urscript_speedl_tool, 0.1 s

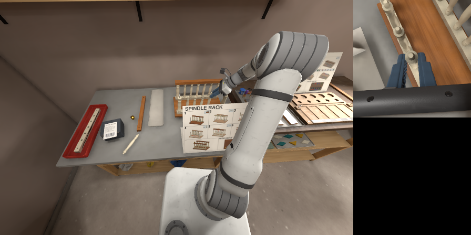R 230 512 591, -57 80 16, 28 1 96, 16. Base. Camera 706, 0 79 62, 100 0 0

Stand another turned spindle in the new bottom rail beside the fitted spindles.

speedl(in_tool([-0.005, -0.004, 0.005, -0.03, 0.01, -0.02]), a=5)
rq_move(255)
set_base([0.000, 0.000, 0.00])
